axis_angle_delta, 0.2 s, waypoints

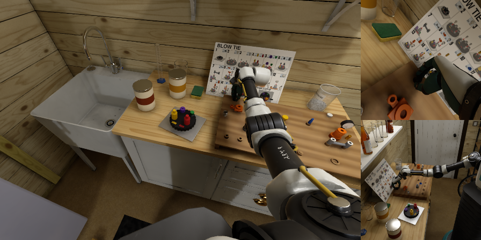R 598 -566 972, 0 0 -100, 97 -25 0, 19, tips 15 27 125, 24 60 126, 6 61 125, -10 40 66, -21 39 59. Base. Head -21 48. Camera 66 -34 1548, 62 -24 -75, -36 -93 0

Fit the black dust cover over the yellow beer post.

position: 0.0 0.0 1.6; gripper: 0.1; thumb: 0.1 1.5 -0.3; index: -0.1 -0.4 -0.2; middle: -0.1 -0.9 -0.2; ring: 0.0 0.0 -0.4; little: 0.1 0.1 -0.4
base: 0.0 0.0 -0.1
head: 0.2 0.0
